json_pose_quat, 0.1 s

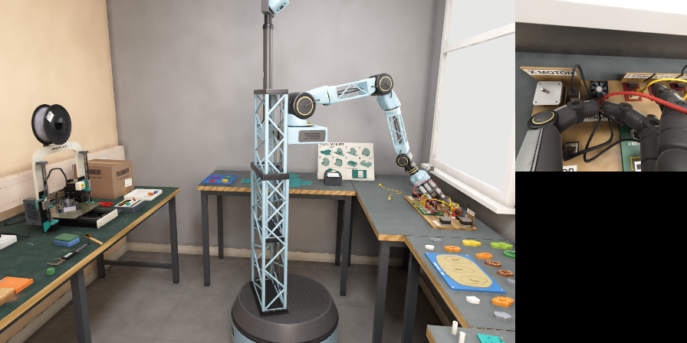R 889 -19 52, 56 -30 -77, -39 -92 7, 3, tips 0 -15 160, 30 94 176, 0 11 162, -30 97 175. Base. Camera -506 -1774 635, 19 96 -21, 98 -19 0
{"arm": {"position": [0.889, -0.019, 0.052], "rotation": [0.101, 0.924, -0.174, 0.324], "gripper": 0.003, "thumb": [0.000, -0.015, 0.160], "index": [0.030, 0.094, 0.176], "middle": [0.000, 0.011, 0.162], "ring": [-0.030, 0.097, 0.175]}, "base": [0.000, 0.000, 0.000]}

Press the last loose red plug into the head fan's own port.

{"arm": {"position": [0.888, -0.019, 0.044], "rotation": [0.097, 0.924, -0.177, 0.326], "gripper": 0.000, "thumb": [0.000, 0.006, 0.145], "index": [0.030, 0.093, 0.176], "middle": [0.000, -0.021, 0.138], "ring": [-0.030, 0.093, 0.177]}}
